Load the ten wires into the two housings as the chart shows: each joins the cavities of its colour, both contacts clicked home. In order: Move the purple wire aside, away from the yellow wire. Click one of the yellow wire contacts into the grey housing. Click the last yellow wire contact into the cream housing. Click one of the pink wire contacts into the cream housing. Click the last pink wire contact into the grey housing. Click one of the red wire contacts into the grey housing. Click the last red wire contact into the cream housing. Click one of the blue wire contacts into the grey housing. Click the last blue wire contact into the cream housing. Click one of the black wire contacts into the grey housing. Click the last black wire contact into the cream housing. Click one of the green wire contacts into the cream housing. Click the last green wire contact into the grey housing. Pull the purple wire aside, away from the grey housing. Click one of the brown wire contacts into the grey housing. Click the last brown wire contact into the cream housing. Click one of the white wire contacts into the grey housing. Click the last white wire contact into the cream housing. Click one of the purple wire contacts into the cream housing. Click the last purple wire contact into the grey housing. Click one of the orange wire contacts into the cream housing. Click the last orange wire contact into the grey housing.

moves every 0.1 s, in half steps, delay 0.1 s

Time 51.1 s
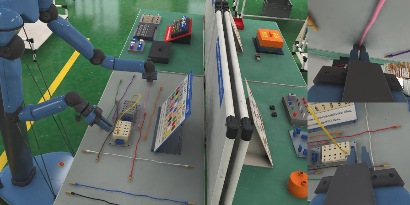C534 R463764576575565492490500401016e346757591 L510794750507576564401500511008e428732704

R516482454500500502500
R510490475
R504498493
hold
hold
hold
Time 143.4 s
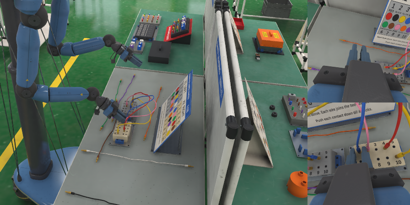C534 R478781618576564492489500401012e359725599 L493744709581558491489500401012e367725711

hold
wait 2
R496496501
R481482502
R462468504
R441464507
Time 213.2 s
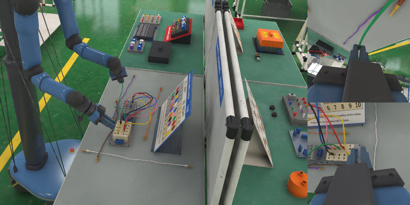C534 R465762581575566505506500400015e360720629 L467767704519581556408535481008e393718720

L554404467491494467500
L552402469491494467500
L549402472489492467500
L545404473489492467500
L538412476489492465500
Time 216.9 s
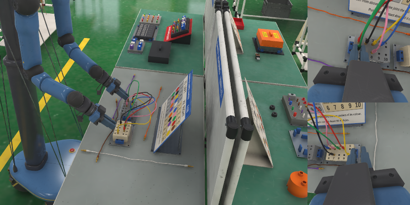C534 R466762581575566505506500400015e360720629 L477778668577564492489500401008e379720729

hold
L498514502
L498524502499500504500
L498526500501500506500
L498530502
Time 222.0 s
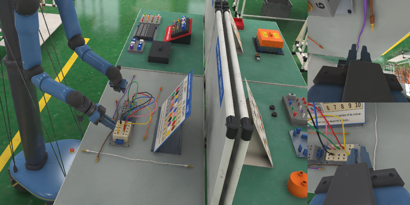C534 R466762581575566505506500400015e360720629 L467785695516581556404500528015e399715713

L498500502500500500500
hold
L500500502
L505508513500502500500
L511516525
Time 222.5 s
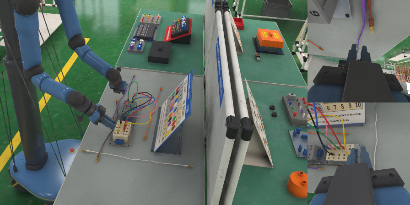C534 R466762581575566505506500400015e360720629 L467786696517581556404500529015e399716713

L510524527500504500500
L507528522
L503528513500502500500
L502524502
L500518498
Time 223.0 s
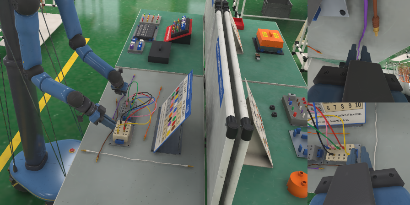C534 R466762581575566505506500400015e360720629 L469793701518581556405500531015e400715714

L500512498
hold
L500506500498500500485
hold
hold
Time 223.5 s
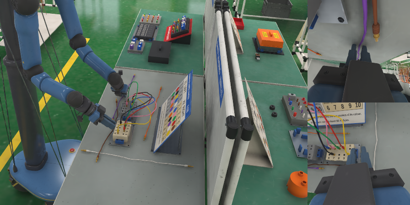C534 R465762581575566505506500400015e360720629 L469794701518581556405500531015e400715714

hold
hold
hold
hold
hold
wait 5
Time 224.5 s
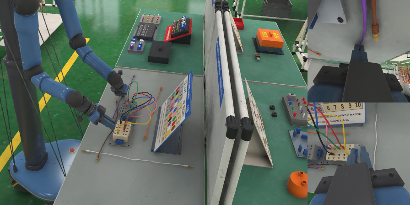C534 R465762581575566505506500400015e360720629 L468794701518581556405500531002e400715714

hold
hold
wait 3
L502490500
L500476500
L496462501
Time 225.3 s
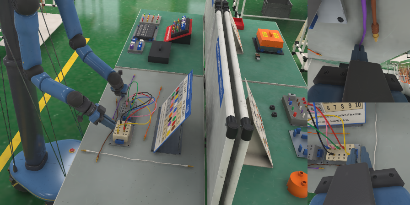C534 R466762581575566505506500400015e360720629 L469793701518581555405500531002e399716715

L485454503500498500500
L468458505500492500500
L452468506502488500500
L441484507502488500500
L439500509502486502500
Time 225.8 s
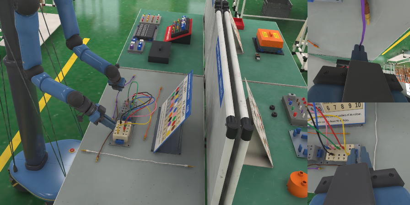C534 R466762581575566505506500400015e360720629 L461783702515581556403501526002e391718720

L445518508500486502500
L456532506500490500500
L469538503500494500500
L481538502500496500500
L492530500
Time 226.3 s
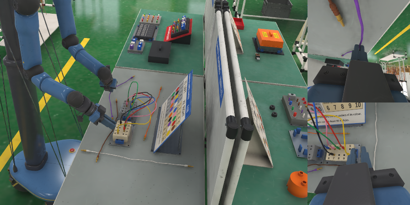C534 R466762581575566505506500400015e360720629 L448791703510581558401500516002e387719722

L498520500500500500514
L500510500
L500504500
hold
hold
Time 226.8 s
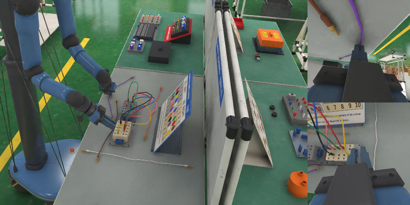C534 R466762581575566505506500400015e360720629 L448794703510581558401500516010e388719721

hold
hold
hold
L500496500
L499482494
L497468485
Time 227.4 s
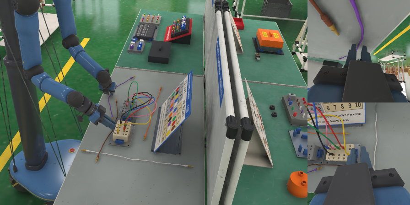C534 R466762581575566505506500400015e360720629 L448792703510581558401500516016e388719722

L498462483
L497462485
L498476491
hold
hold
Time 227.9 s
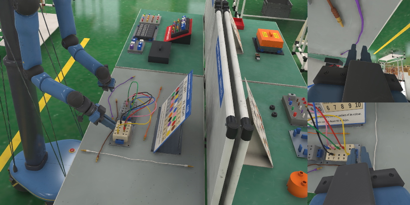C534 R466762581575566505506500400015e360720629 L447785700510581558401500516016e387719722

L515488481496492501500
L528476457494486501500
L539468437492480500500
L545468428490474500500
L541484433487470501500
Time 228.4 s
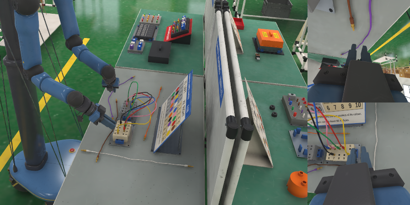C534 R466762581575566505506500400015e360720629 L455779687501585553400501501016e398715711

L532510450485472501500
L516534475490482500500
L503544495496490499500
L500530502498496500500
L500510502
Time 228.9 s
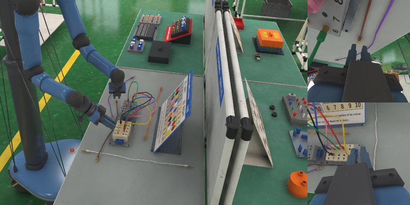C534 R466762581575566505506500400015e360720629 L460786681493588547401500486016e407710704

hold
hold
L498520508
L498540518
L499538514
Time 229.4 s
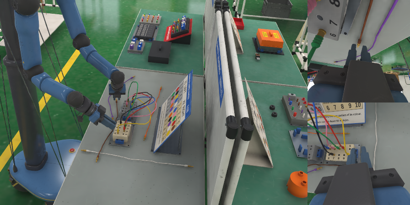C534 R466762581575566505506500400015e360720629 L459791683493588547401500486016e407711705

L499528504
L500518500
L500512500
L500506500
L498506500498500500484
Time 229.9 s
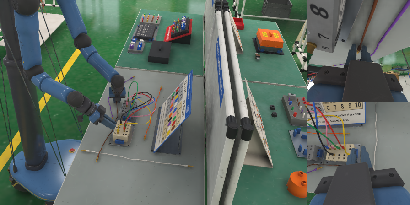C534 R465762581575566505506500400015e360720629 L459795683493588547401500486016e409709704

hold
hold
hold
hold
hold
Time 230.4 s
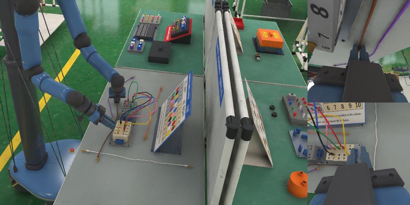C534 R465762581575566505506500400015e360720629 L459795683493588546401500486009e409710704

hold
hold
R498500500494494507500 L500488502493500492500
R494498499489488514500 L500468502487498485500
R492496498484484517500 L500454500480496477500
R488496497479482520500 L501450496477494472500
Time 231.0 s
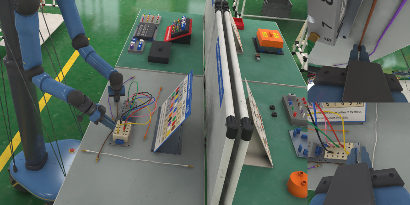C534 R465762581570571505512495401015e361720628 L460791683500592540401507485008e400715712

R488496497479480522500 L502454492477492472500
R488496497479478522500 L505458487477490472500
R490500498479480522500 L506464481476488472500
R491502496479480522500 L507468479476488472500
R491500496479480522500 L505470477477490472500
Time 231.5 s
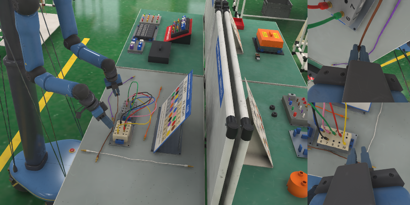C534 R462761580554584501533480408015e365720625 L460779680523595520408528472008e387719722

R488500497481480522500 L502470474476490472500
R488502499481480522500 L500472473476488472500
R488504497478480524500 L500472473475488474500
R488506497478480524500 L498472473475488476500
R489508495479480522500 L495472474475486476500
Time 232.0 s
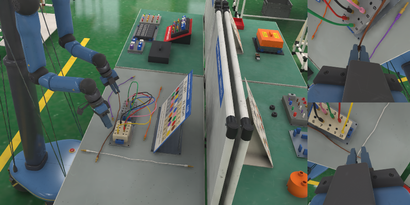C534 R459762579536593492555472422015e369720623 L461771672545589503421542454008e379720730

R489510495479480522500 L494472474474482480500
R490510498479480522500 L493472476471482481500
R490512498479480522500 L495474478471482483500
R488514497479480522500 L494476480471482485500
R488516497479480522500 L498478483471482485500
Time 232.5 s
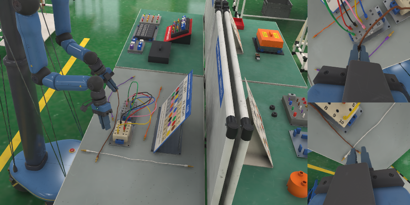C534 R456765578519596477575471440015e372720622 L459764666562578490439540431008e374720736

R490518498479478522500 L502482484471482483500
R490518498479478522500 L505490487471482483500
R488520497479480522500 L508494490471482483500
R489520495479480520500 L516502493471480485500
R488522497479480520500 L522512495472478486500
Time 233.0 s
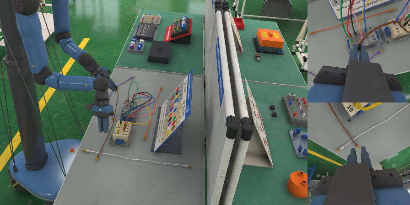C534 R453770577506592460590478463015e373720623 L461760662575564482458526413008e372720739

R488524497479480522500 L531522497474476486500
R490524498479480522500 L541532499476474488500
R491522496479482522500 L548540498476476488500
R490522498481482522500 L548544498478478489500
R492520498483484519500 L539540500483482494500
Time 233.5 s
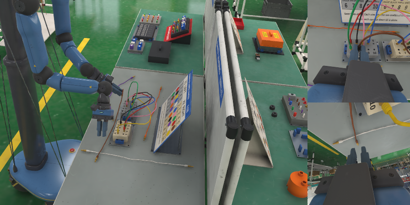C534 R450777576496582442598493483015e374720624 L471769661586550487481507402008e377720731

R492516498487488513500 L529530500486488497500
L514516501
R498502502498498502500
hold
hold
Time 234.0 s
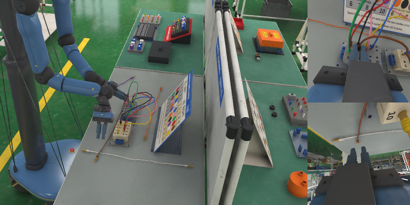C534 R449779576495576436600500491015e374720624 L477774661588547490489500401008e380720728

L500502500
L500506502
L498516502
L498522502
L500516500
